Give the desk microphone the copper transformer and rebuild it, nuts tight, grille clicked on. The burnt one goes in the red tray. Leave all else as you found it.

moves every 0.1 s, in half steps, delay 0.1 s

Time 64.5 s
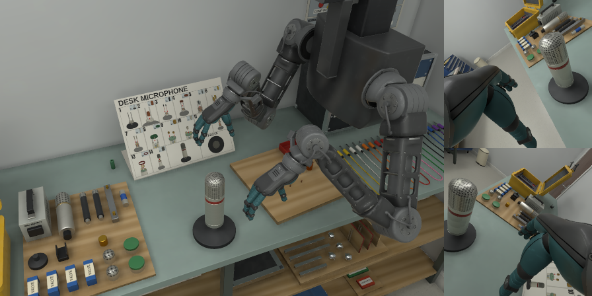C538 R500692504500600500409500459096t515488623i521606624m504606625r487607622e542712571 L534698436500600500591499541096t515512623i521394624m504394625r487393622e625707431

hold
R500496500 L500496500
R500488500e500488500 L500488500e500488500
R500474500e500474500 L500476500e500474500
R500462500e501462502 L500462500e503462501
R500454500e499456498 L500454500e497456499
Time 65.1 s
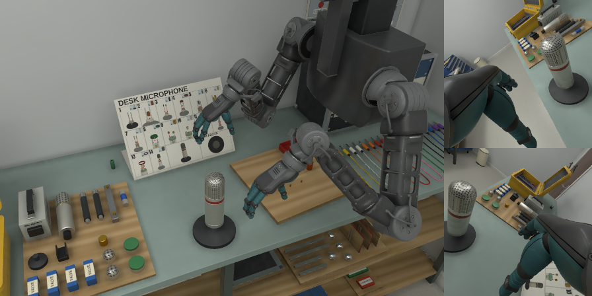C538 R500690504500600500409500459096t515488623i521606624m504606625r487607622e542710571 L534696436500600500591499541096t515512623i521394624m504394625r487393622e624704431

R500446500e496452495 L500446500e492452497
R499446498e495452493 L500446500e492454497
R500452500e499454496 L500452500e496456500
R500458500e500456500 L500456500e498456501
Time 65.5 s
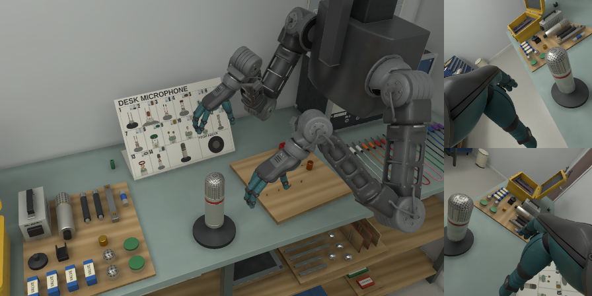C538 R500679504500600499409500459096t515488623i521606624m504606625r487607622e541700570 L534685436500600500591500541096t515512623i521394624m504394625r487393622e623695430

R501460502e501458504 L500460500e503456501
R500458500e501456502 L500458500e502456499
R500456500e500456500 L500456500e500456500
R500454500e499456498 L500454500e498456501
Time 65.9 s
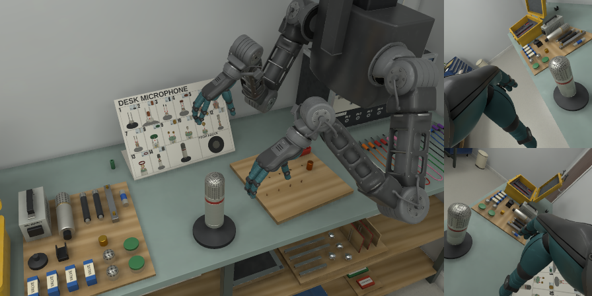C538 R500671504500600500409500459096t515488623i521606624m504606625r487607622e541691570 L534677436500600500591499541096t515512623i521394624m504394625r487393622e623686430

R500456500e500456500 L500456500e500456500
R500456500e500456500 L500458500e500456500
R500458500e501456502 L500458500e503456501
R500456500e500454500 L500456500e500454500
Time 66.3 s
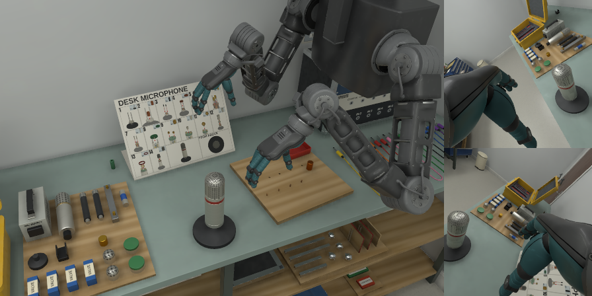C538 R500662504500600500409500459096t515488623i521606624m504606625r487607622e541682570 L534667436500600500591499541096t515512623i521394624m504394625r487393622e623677430

R500458500e501456502 L500458500e502456499
R500458500e500458500 L500458500e500456500
R500460500e503458501 L500460500e503458501
R500468500e507460506 L500466500e508458503
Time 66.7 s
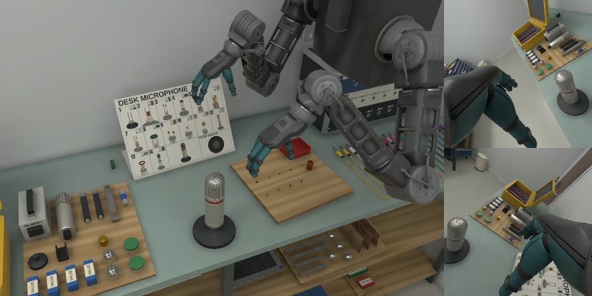C538 R500653504500600500409500459096t515488623i521606624m504606625r487607622e541673570 L534659436501600500591499541096t515512623i521394624m504394625r487393622e623668430

R500480500e507472508 L500480500e510470505
hold
hold
L500498500
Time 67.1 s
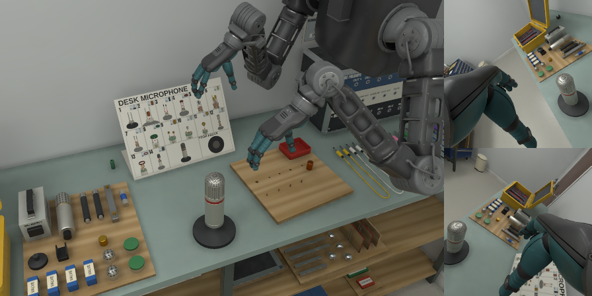C538 R500648504500600500409500459096t515488623i521606624m504606625r487607622e542668571 L534654436501600500591499541096t515512623i521394624m504394625r487393622e625662431

hold
hold
hold
B506500500
B519499500
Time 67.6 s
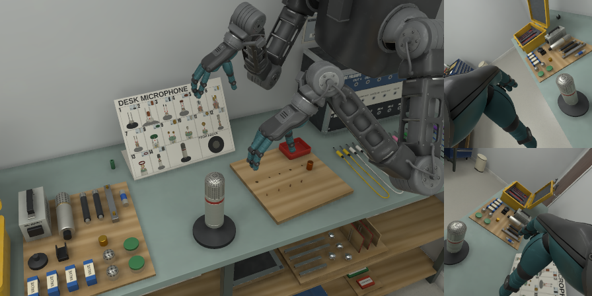C538 R500648504500600500409500459096t515488623i521606624m504606625r487607622e542668571 L534654436500600500591499541096t515512623i521394624m504394625r487393622e625663431

B535499500
B549499500
B557498500
B558498500
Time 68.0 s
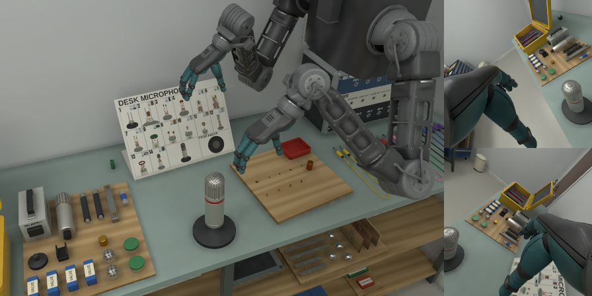C538 R489648500500600500409500459096t515488623i521606624m504606625r487607622e531668567 L523654432500600500591500541096t515512623i521394624m504394625r487393622e614663426

B551498500
B539499500
B522499500
hold
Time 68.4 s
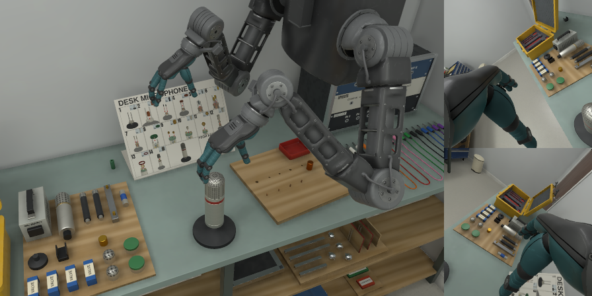C538 R469648492500600500409500459096t515488623i521606624m504606625r487607622e512668559 L503654424500600500591500541096t515512623i521394624m504394625r487393622e594663418

hold
hold
hold
hold
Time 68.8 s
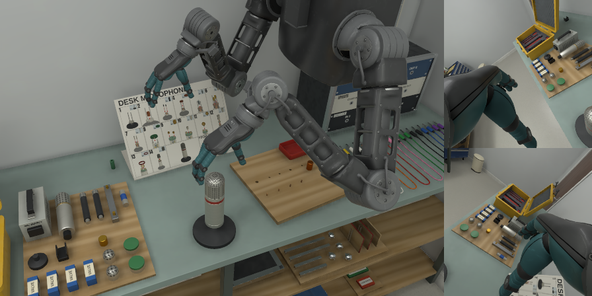C538 R468648491500600500409500459096t515488623i521606624m504606625r487607622e510668558 L502654423501600500591499541096t515512623i521394624m504394625r487393622e593663418

hold
hold
R489490494493500505500e485494510 L498504518t500489501i500511501m500512500r500512500
R478478487489498511500e467488519 L497512537
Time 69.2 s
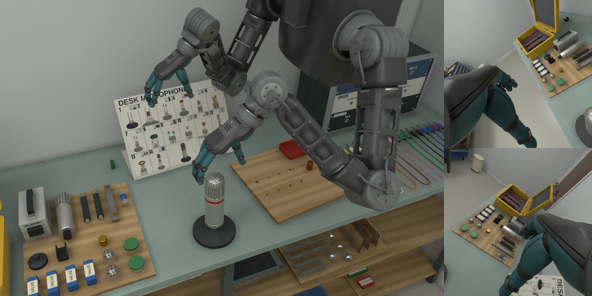C538 R468648491500600500409500459096t515488623i521606624m504606625r487607622e510668558 L502654423500600500591499541096t515512623i521394624m504394625r487393622e593663418

R470468484484498515500e456484525 L494530562i500512500m500512500r500512500
R467466481483498517500e455482528 L493548578t500495500i500504500m500505500r500505500
R466460479481498518500e451478534 L493560586t500494501i500503501m500502500r500503500
R464456479479498519500e444470539 L493566586t500483501i500508501m500504500
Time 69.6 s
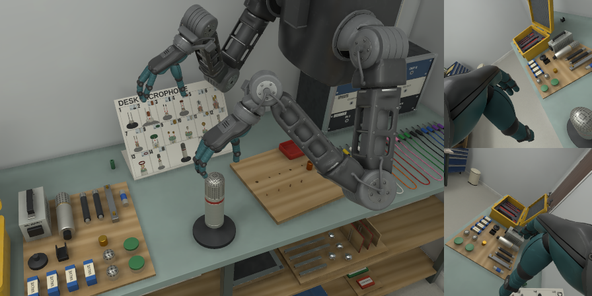C538 R462643488491599490410488458096t515488623i521606624m504606625r487607622e502665563 L501660434501600500591499541078t515501624i521408625m504407625r488407622e592665421

R462450480477498519500e450472538 L490572581501500502500t500495500i500503500m500501500
R463448482476498522500e469480525 L493578576t500490500i500506500m500503500
R466444483477496524500 L495576560t500508499i500495499m500499500
R466442485477498524500 L497570542
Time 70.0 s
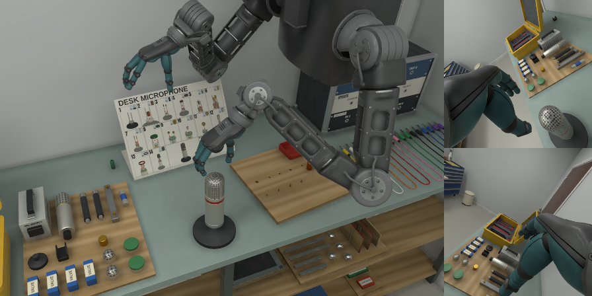C538 R454633483478594476413469460096t515488623i521606624m504606625r487607622e493659569 L499674451500600500591500541064t515490625i521413626m504410625r488408622e595669429

R467438487477498524500 L497552520
R470436488477498524500 L498534507
R470434490477498524500 L500514500
R474436493479498523500 Lt500501500
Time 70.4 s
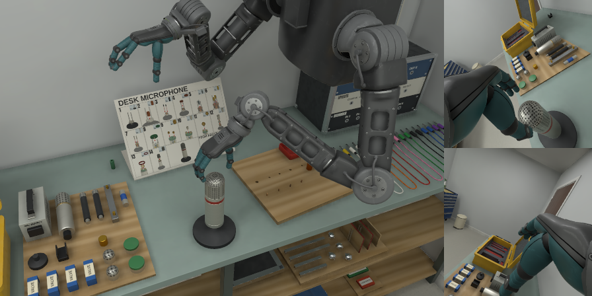C538 R447620480464585461421450465096t515488623i521606624m504606625r487607622e491658570 L499685457500600500591500541073t515497624i521409625m504409625r488408622e599670432

R477438496479498523500
R480440499481498522500
R483442500483498522500
R485444501484498519500e490492508
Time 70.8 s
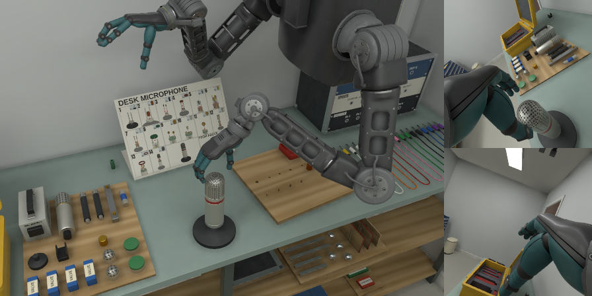C538 R442607478452571449431433473096t515488623i521606624m504606625r487607622e490657571 L499686457500600500591500541074t515498624i521408625m504409625r488408622e599670432

R490450502483498517500e492494507
R493458503487500516500
R494476502491500510500
R498490501
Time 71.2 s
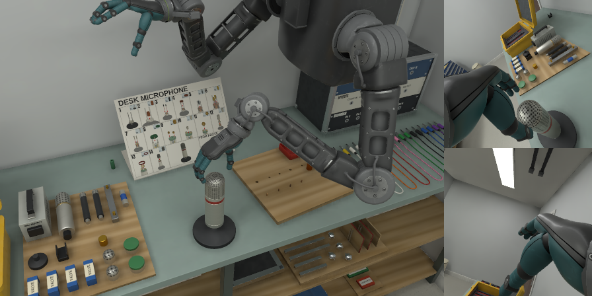C538 R439595478444558441441422480096t515488623i521606624m504606625r487607622e488656572 L499686457500600500591500541074t515498624i521408625m504409625r488408622e599670432

hold
hold
hold
L499512503
L499528503
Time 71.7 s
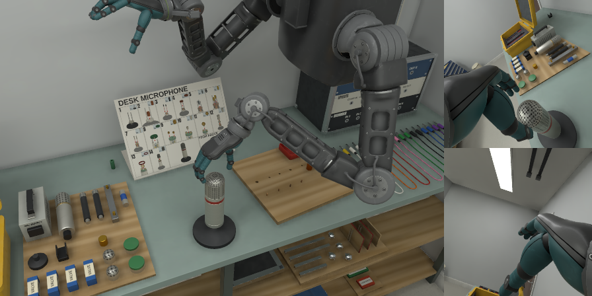C538 R439595478443557440441421481096t515488623i521606624m504606625r487607622e488656572 L499686457500600500591500541074t515498624i521408625m504409625r488408622e599670432

L500548504
L499562503
L498568501
L500564500
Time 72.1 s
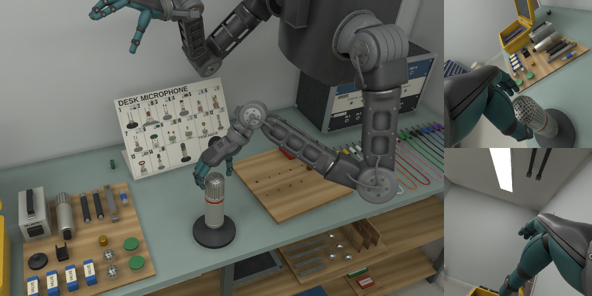C538 R439595478443557440441422481096t515488623i521606624m504606625r487607622e488656572 L499696457500600500591500541074t515498624i521408625m504409625r488408622e603670434

L500548500
L500532500
hold
hold
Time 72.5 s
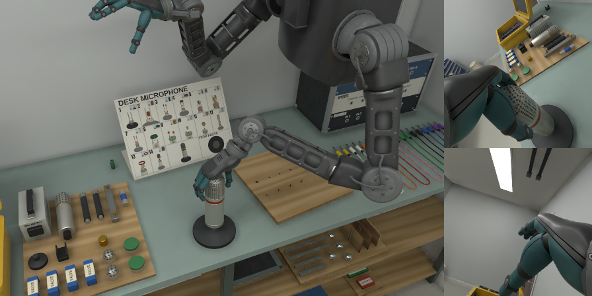C538 R439595478443557440441422481096t515488623i521606624m504606625r487607622e488656572 L499705457500600500591500541074t515498624i521408625m504409625r488408622e605670434

L500500500
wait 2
Lt500494500i500506500m500505500r500505500
hold
Li500506500m500505500r500505500
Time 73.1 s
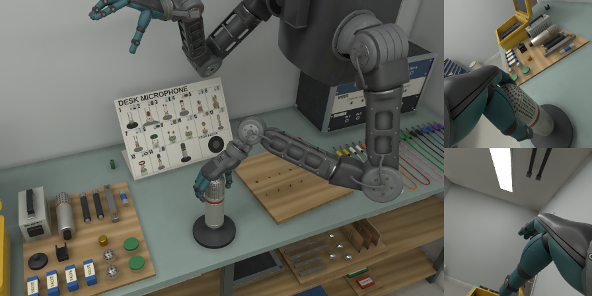C538 R439595478443557440441422481096t515488623i521606624m504606625r487607622e488656572 L499705457500600500591500541072t515497624i521410625m504410625r488409622e606670434

Lt500495500i500506500m500505500r500505500
Lt500495500i500506500m500505500r500505500
Lt500495500i500505500m500505500r500505500
Lt500501500i500505500m500505500r500505500
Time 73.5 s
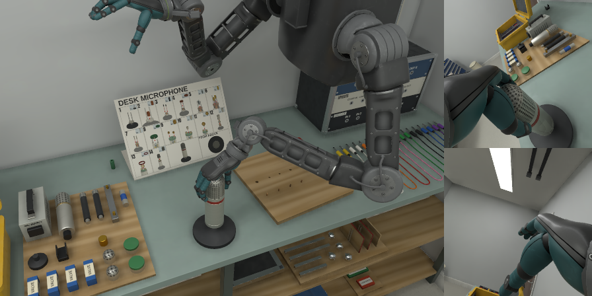C538 R439595478443557440441422481096t515488623i521606624m504606625r487607622e488656572 L499705457500600500591500541058t515490624i521418625m504417625r488416622e606670434

Lt500501500i500501500m500505500r500505500
Lm500502500r500505500
Lt501485499i500507499m500502499r500505500
Lt502471496i500515498m500507498
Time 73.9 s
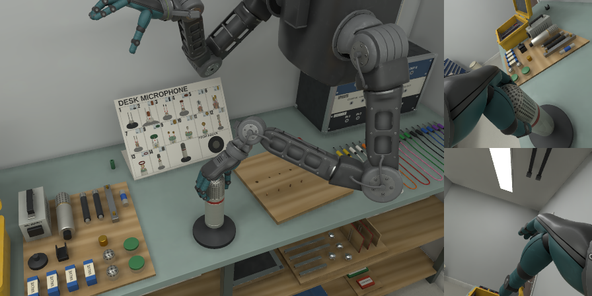C538 R439595478443557440441422481096t515488623i521606624m504606625r487607622e488656572 L499705457500600500591500541056t515491624i521420625m504421626r488422622e606670434

Lt503461491i499521496m500511497
Li499521496m500512497
Lt503463490i499523495m500514497r500502500
Lm501514497
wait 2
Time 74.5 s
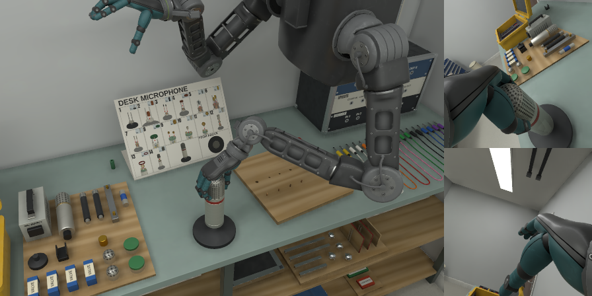C538 R439595478443557440441422481096t515488623i521606624m504606625r487607622e488656572 L499705458500600500591500541051t515487624i521421625m504421625r488427622e606670434

L497492499
L497486499
L497476497
L497472499
L500482500
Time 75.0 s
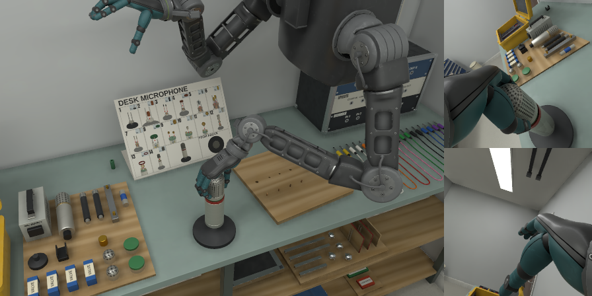C538 R439595478443557440441422481096t515488623i521606624m504606625r487607622e488656572 L499703457500600500591500541051t516487624i522421625m504421625r488427622e605670434

hold
hold
hold
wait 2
L500486500
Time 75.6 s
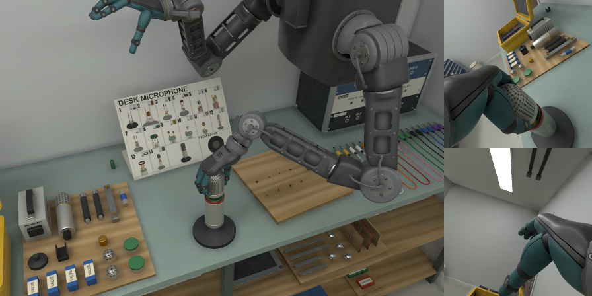C538 R439595478443557440441422481096t515488623i521606624m504606625r487607622e488656572 L499701457500600500591500541051t516486624i522421625m504421625r488427622e604670434

L500468500e488498492
L498444501
L498434501
L487444511
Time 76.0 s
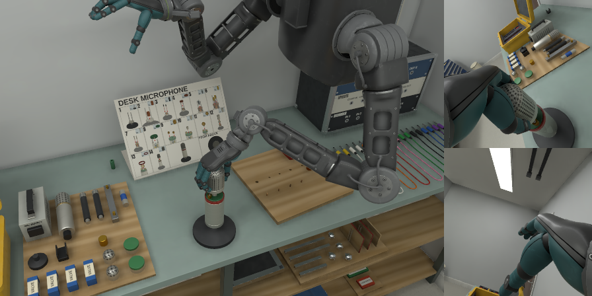C538 R439595478443557440441422481096t515488623i521606624m504606625r487607622e488656572 L498693457500600500591500541051t516486624i522421625m504421625r488427622e601670433

L472464522
L448490537
L429510551
L422532558
